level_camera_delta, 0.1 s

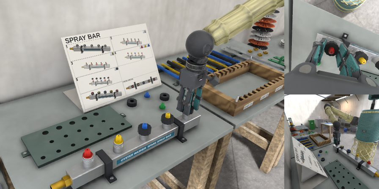R 196 506 772, 0 100 0, -74 0 -67, 41. Base. Camera 613, 3 52 85, 100 -6 0

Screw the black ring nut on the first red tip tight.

R501500500500514500487 B500500500
